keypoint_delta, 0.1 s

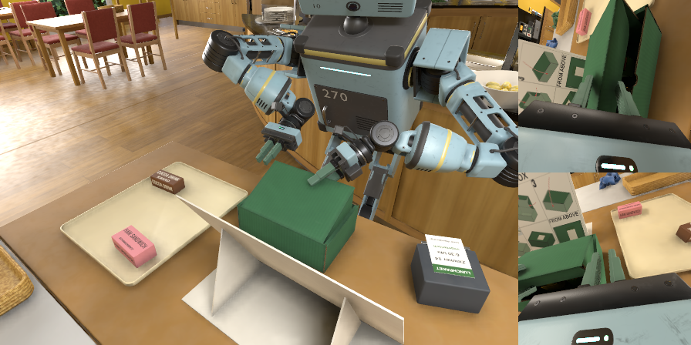R -4 495 832, -58 36 -74, -78 2 62, 15. L 131 511 721, -82 52 -24, 37 80 46, 40. Base. Camera 1419, -2 54 84, 100 3 0

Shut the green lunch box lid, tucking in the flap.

R500500500500500501500500501 L508500510512515515500506500 B500500500
